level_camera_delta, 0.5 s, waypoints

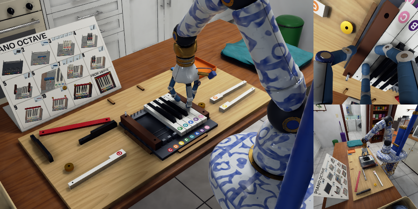R 90 691 971, 5 100 3, -76 5 -64, 40, tips 0 -28 147, 25 14 147, -24 14 146. Base. Camera 765, -1 59 81, 100 2 0

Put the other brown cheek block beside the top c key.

R499484511501500500499t500501500i499500500m501500499 B500500500
